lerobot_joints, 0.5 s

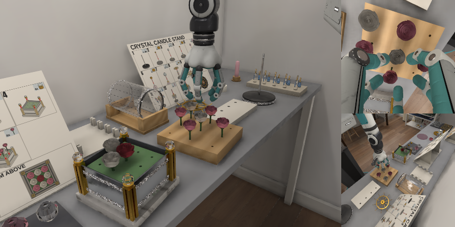R joints -4 40 125 1 15 -127, 457 32 160, 0 0 -100, -65 76 0, 53, tips 0 -35 146, 33 -11 147, 20 28 147, -20 28 146, -33 -11 146. Torso joints 879. Base. Camera 242 738 431, 38 -83 -41, -91 -40 -3
{"j1.pos": -4.5, "j2.pos": 39.7, "j3.pos": 125.4, "j4.pos": 0.8, "j5.pos": 14.7, "j6.pos": -126.7, "grip.pos": 33, "thumb_x.pos": 0.0, "thumb_y.pos": -34.7, "thumb_z.pos": 146.5, "index_x.pos": 33.1, "index_y.pos": -10.6, "index_z.pos": 146.8, "middle_x.pos": 20.3, "middle_y.pos": 27.9, "middle_z.pos": 146.7, "ring_x.pos": -20.1, "ring_y.pos": 27.7, "ring_z.pos": 146.1, "little_x.pos": -32.9, "little_y.pos": -10.7, "little_z.pos": 146.5, "t1.pos": 879.5, "forward.pos": 0.0, "left.pos": 0.0, "turn_left.pos": 0.0}

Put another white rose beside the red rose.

{"j1.pos": -4.4, "j2.pos": 41.9, "j3.pos": 124.6, "j4.pos": 0.6, "j5.pos": 13.5, "j6.pos": -126.9, "grip.pos": 34, "thumb_x.pos": 0.0, "thumb_y.pos": -34.9, "thumb_z.pos": 146.7, "index_x.pos": 33.4, "index_y.pos": -10.6, "index_z.pos": 146.9, "middle_x.pos": 20.2, "middle_y.pos": 27.4, "middle_z.pos": 146.7, "ring_x.pos": -20.1, "ring_y.pos": 27.5, "ring_z.pos": 146.2, "little_x.pos": -32.4, "little_y.pos": -10.2, "little_z.pos": 146.8, "t1.pos": 879.4, "forward.pos": 0.0, "left.pos": 0.0, "turn_left.pos": 0.0}
